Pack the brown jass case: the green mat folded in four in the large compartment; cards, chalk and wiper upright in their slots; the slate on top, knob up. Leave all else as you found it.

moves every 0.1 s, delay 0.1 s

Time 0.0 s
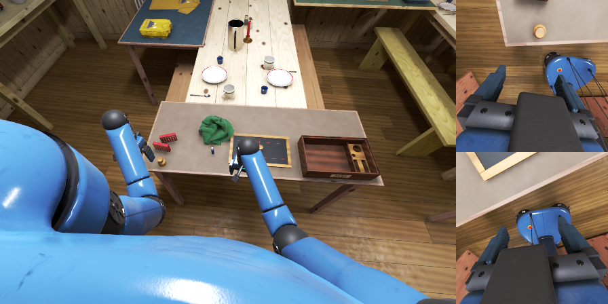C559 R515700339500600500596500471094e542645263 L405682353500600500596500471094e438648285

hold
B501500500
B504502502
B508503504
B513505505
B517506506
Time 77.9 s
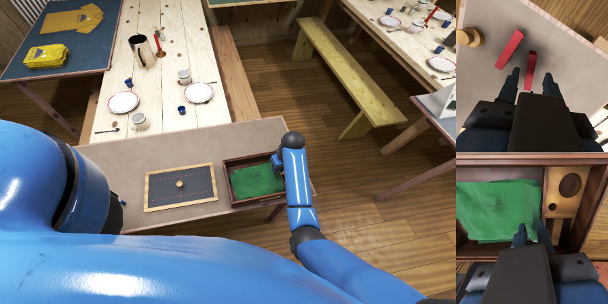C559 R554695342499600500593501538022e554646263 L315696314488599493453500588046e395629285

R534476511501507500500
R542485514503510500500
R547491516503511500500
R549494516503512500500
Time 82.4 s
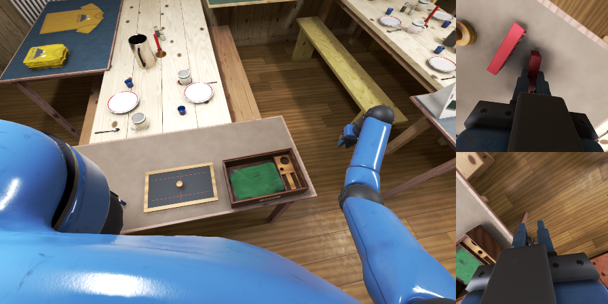C559 R625679366504598517598500479022e585625286 L316706314488599493452500588016e394628286

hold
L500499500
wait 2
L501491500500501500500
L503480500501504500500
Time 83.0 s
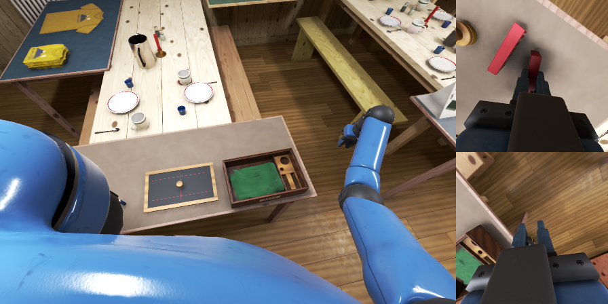C559 R625679366504598517598500479022e585625286 L316706314488599493452500588016e394628286

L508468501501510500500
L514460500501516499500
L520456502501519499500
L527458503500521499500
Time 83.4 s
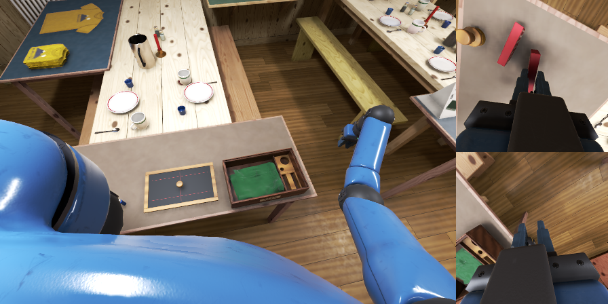C559 R625679366504598517598500479022e585625286 L320693315487599496465499594017e400634283

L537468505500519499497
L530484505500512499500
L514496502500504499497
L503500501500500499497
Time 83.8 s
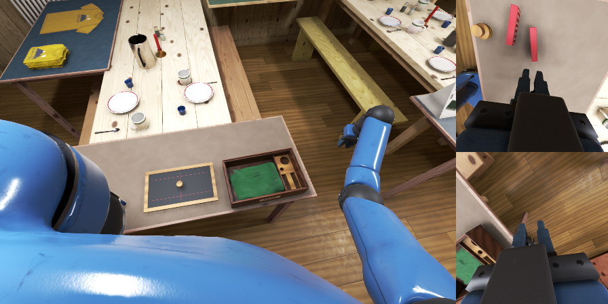C559 R624679366504598517598500479022e584625286 L332679316487599500490498599012e409640281

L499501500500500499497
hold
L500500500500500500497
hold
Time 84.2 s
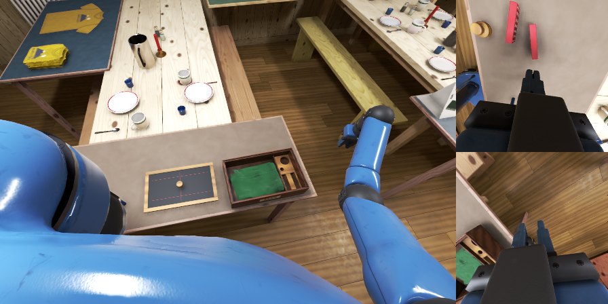C559 R625679366504598517598500479022e585625286 L333679316488599500490498600001e410640281

L500500500500500500540
L496505499500498500540
L491511498500495500540
L485518498499491500540
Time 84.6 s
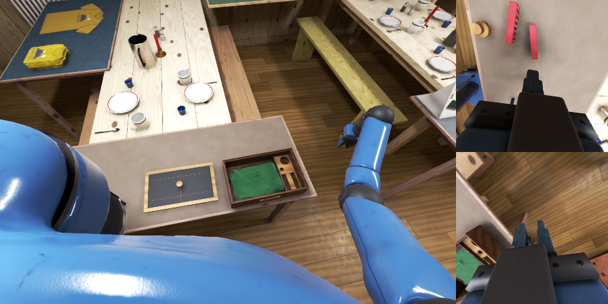C559 R624679366504598517598500479022e584625286 L332680316488599500489498599000e409640281

L481524497499488501540
L479526497499488501536
L481525497499489501500
L485518498500491501500
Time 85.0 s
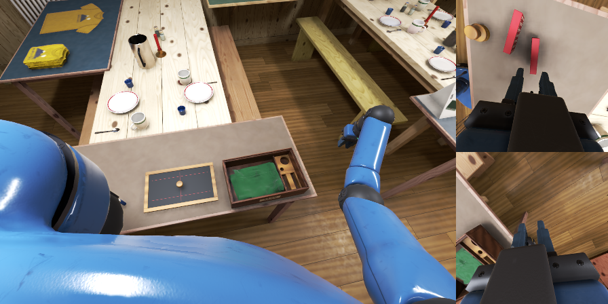C559 R625679366504598517598500479022e585625286 L325690315488599497473500596039e404637282

L491512498500494501500
L496505499500497501500
L499501500
hold
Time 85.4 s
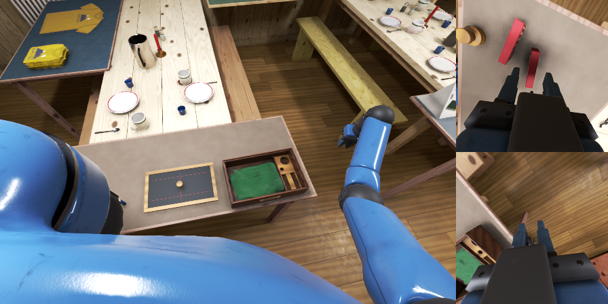C559 R625679366504598517598500479022e585625286 L320696315487599495464500593046e400634284

hold
L499506500
L499512500
L499515500
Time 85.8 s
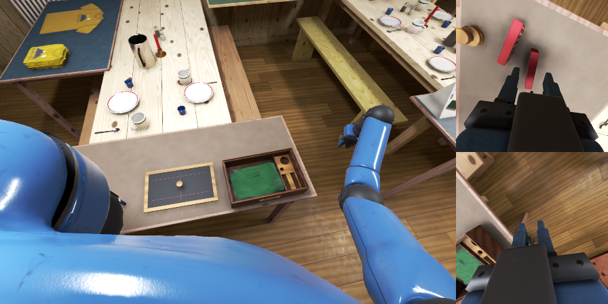C559 R625679366504598517598500479022e584625286 L320698315487599495464500593046e400634284

L499516500
L500515499500501500500
L500512499
L500506500500500500500
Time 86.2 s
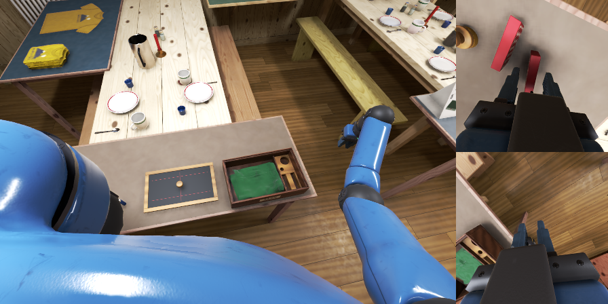C559 R625679366504598517598500479022e585625286 L320705315487599495465500594046e399633284

hold
hold
L500500500500500500496
hold
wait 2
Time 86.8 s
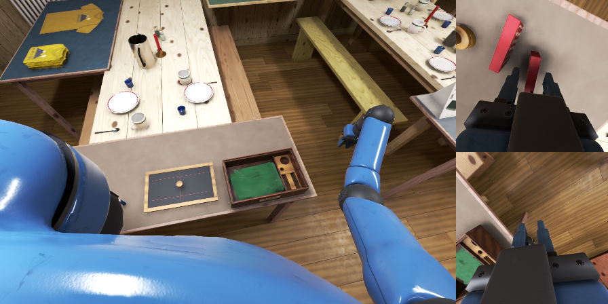C559 R625679366504598517598500479022e585625286 L320706315487599495465500594046e398632284

L500499499500500500496
hold
L501500500500500500496
hold
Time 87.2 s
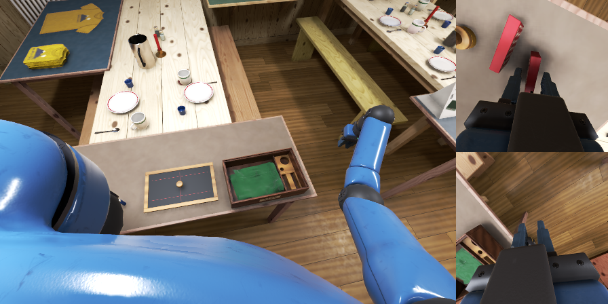C559 R625679366504598517598500479022e585625286 L320706315487599495465500594039e398632284

L500500500500500500496
hold
L500499500500500500496
hold
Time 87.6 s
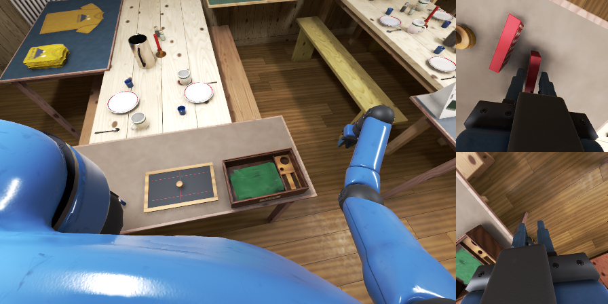C559 R625679366504598517598500479022e585625286 L320706315487599495465500594031e398632284

L500500500500500500496
hold
L500500499500500500496
hold
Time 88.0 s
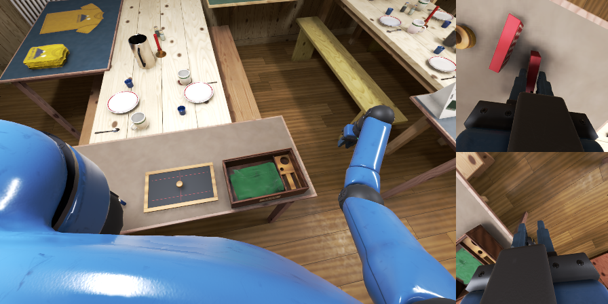C559 R625679366504598517598500479022e585625286 L320706315487599495465500594023e398632284

L500499500500500500496
hold
L500499500500500500496
hold
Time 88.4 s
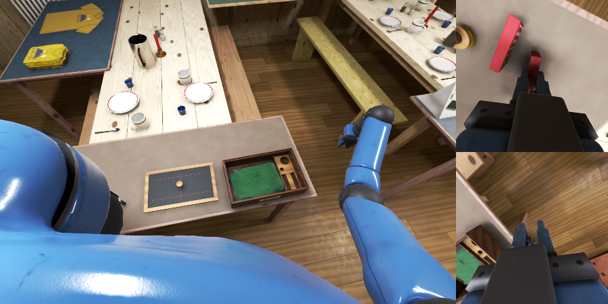C559 R625679366504598517598500479022e585625286 L320706315487599495465500594016e399632284

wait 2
L501491500500501500500
L503481500500503500500
L507469501501509500500
L513460501501515499500
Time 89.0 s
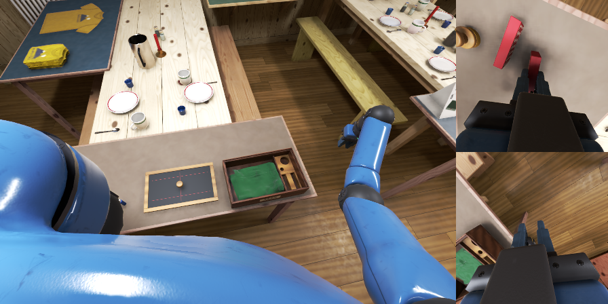C559 R625679366504598517598500479022e585625286 L321700315487599496468500595016e400633284

L520456502501518499500
L527457503501519499500
L536467505500517499500
L545479507500515499500
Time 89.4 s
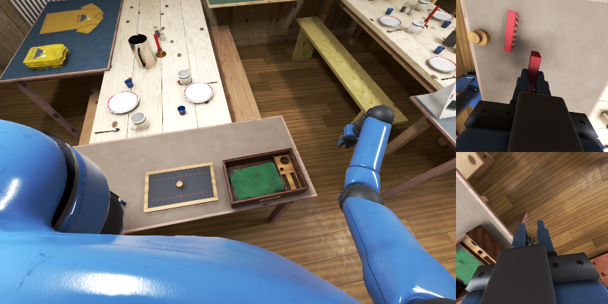C559 R625679366504598517598500479022e585625286 L330682316487599501494498600016e407639281

L550490509500512499500
L552498510500510499500
L553501509500509499500
L553502509501509499500
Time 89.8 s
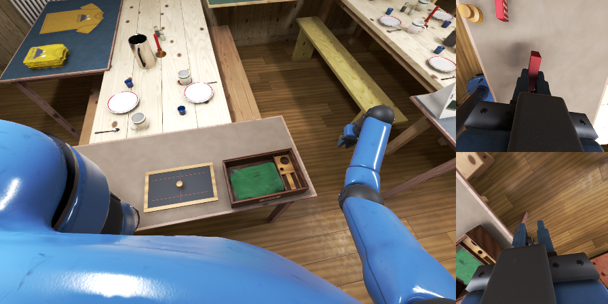C559 R625679366504598517598500479022e585625286 L352678320487599503512498599016e421646278

L553502509501508499500
L553502509500508499500
L553501509500509499500
L553502509501509499500
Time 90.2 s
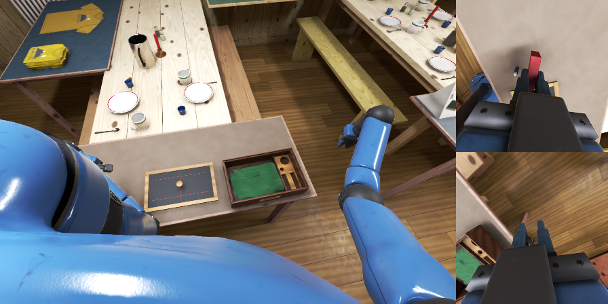C559 R625679366504598517598500479022e585625286 L375678324488599505524498597016e436651273

L553502509501508499500
L553501508501508499500
L553501508500509499500
L553502508500509499500
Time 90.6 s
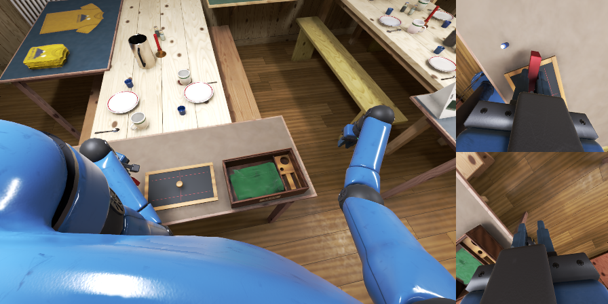C559 R625679366504598517598500479022e584625286 L398679327490599508536497593016e447652265

L553502507501509499500
L553501507501508499500
L553501507501508499500
L554502506501509499500
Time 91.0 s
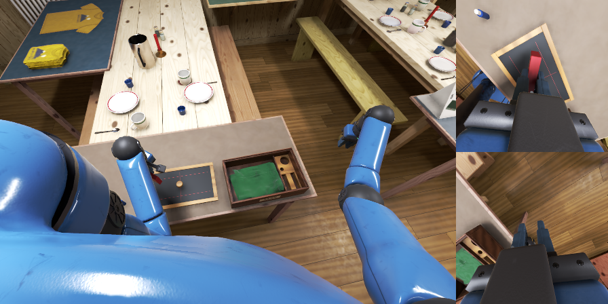C559 R625679366504598517598500479022e584625286 L421679331491599509548496588016e452653257

L554502505500509499500
L553502505500509499500
L553502505501509499500
L554501505501508499500
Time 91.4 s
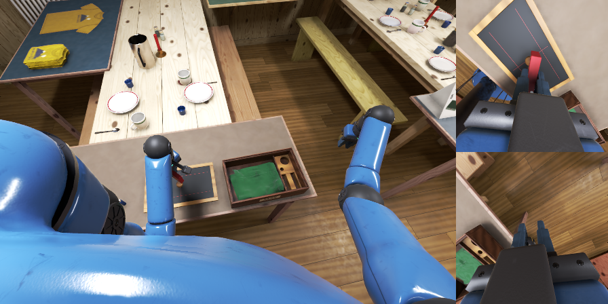C559 R625679366504598517598500479022e584625286 L444680333493599511559496580016e451652253

L554501505500508499500
L554502505500509499500
L555502504500509499500
L555501503500509499500
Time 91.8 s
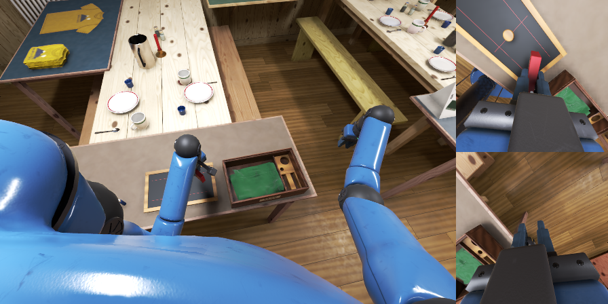C559 R625679366504598517598500479022e584625286 L467680335494599513569495572016e449653256

L554501503501509499500
L554502503501508499500
L554501502500508499500
L555501502500509499500
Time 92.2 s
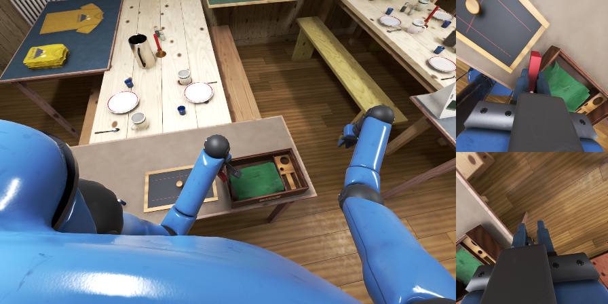C559 R625679366504598517598500479022e584625286 L490681336496599514578494563016e452653264

L555501502500509499500
L555501501500509499500
L555501501500509498500
L555501500500508499500
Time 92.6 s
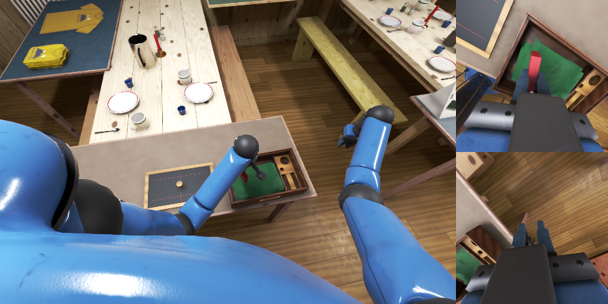C559 R625679366504598517598500479022e584625286 L514682337498599514585494552016e462651272

L554501500501508499500
L554501500501509499500
L554501499500509499500
L554500499500508499500
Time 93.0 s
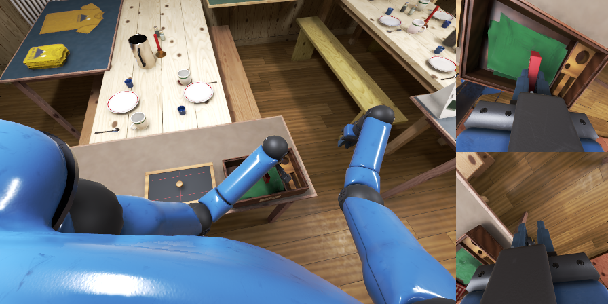C559 R625679366504598517598500479022e584625286 L537682337501599515591493540016e474647280

L554500499501508499500
L554500499501509499500
L551500500500509499500
L547500500500507499500
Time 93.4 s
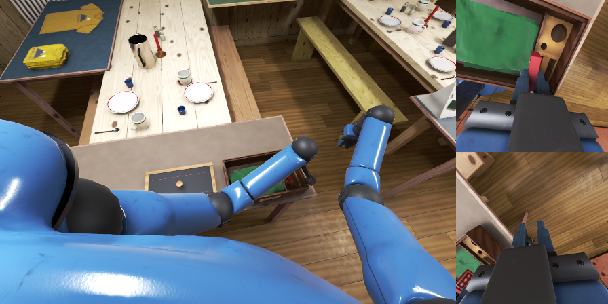C559 R625679366504598517598500479022e584625286 L561683336503599515596492528016e490640285

L536500499500505499500
L523500499500504499500
L511500500
hold
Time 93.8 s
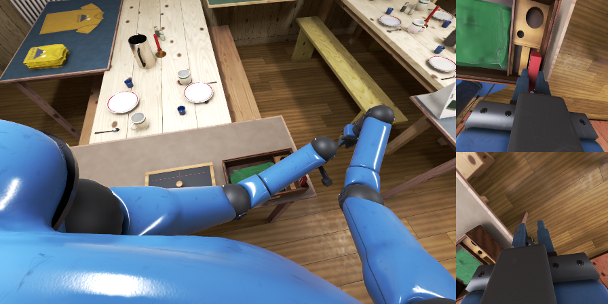C559 R624679366504598517598500479022e584625286 L574683336505599515597492521016e501632288

hold
hold
L500507501
L500515501
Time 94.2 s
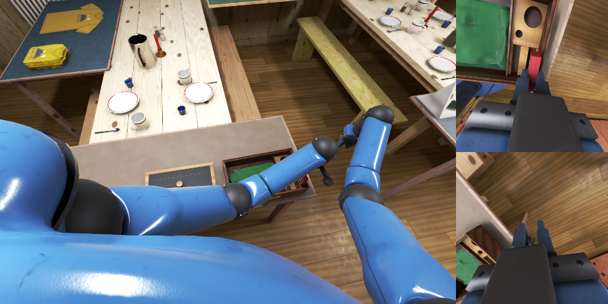C559 R625679366504598517598500479022e585625286 L575683336505599515597491521016e502631289

L500520499
L500522497
L500518497
L500513498
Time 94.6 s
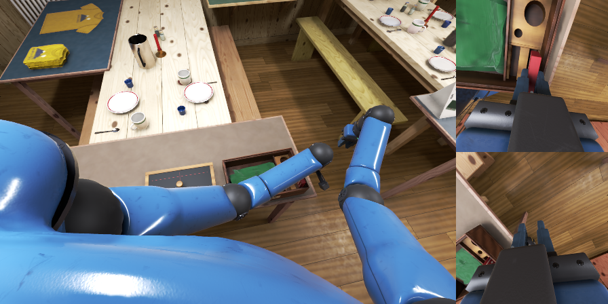C559 R625679366504598517598500479022e584625286 L575692336505599515597492521016e502631288

L500510498
L500509499
L500508500
L500507500
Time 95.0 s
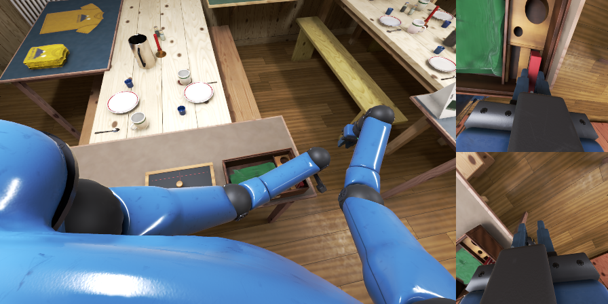C559 R625679366504598517598500479022e584625286 L575697335505599515597492521016e502631288

hold
L500501500
hold
hold
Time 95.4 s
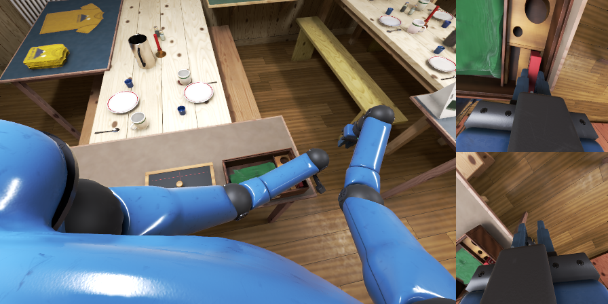C559 R625679366504598517598500479022e584625286 L575699335505599515597492521016e502631288

L500504499
L500508499
L500509500501501501500
L500508500501500501510
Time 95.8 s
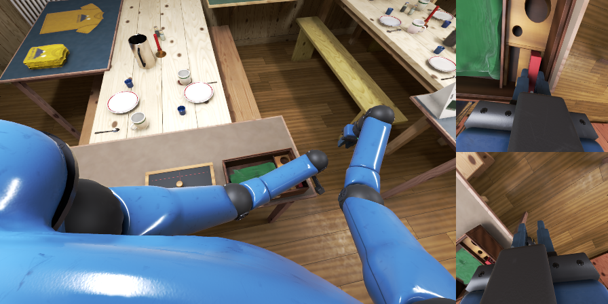C559 R625679366504598517598500479022e584625286 L575701335505599515597492521016e502631288

L500505499500500500504
L499500499
L499492500
L499485500
